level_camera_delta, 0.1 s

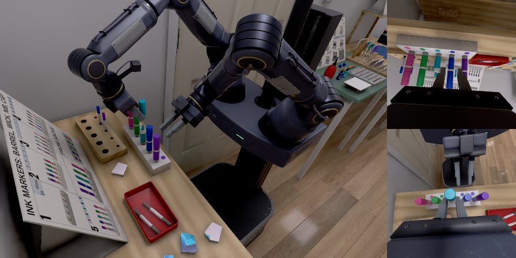R -115 462 586, 45 84 32, 58 0 -81, 19. L -27 525 592, -67 57 -48, 59 0 -81, 28. Base. Camera 631, 8 65 76, 99 -12 0

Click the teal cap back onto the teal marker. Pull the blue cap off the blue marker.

R501516501500500500481 L500500500 B500500500
